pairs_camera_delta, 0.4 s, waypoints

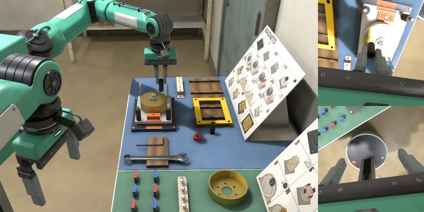R -192 130 607, 2 82 57, -31 54 -78, 110. L 8 -95 1172, 3 83 56, -100 2 2, 17. Base. Camera 731, -2 -82 -57

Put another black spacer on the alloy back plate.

R: position x=+0 y=+0 z=+0 | L: position x=-83 y=-40 z=+69 rotation rx=+0.0 ry=-0.2 rz=+0.3 grip=-17 | base forward=+0 left=+0 turn_left=+0.0
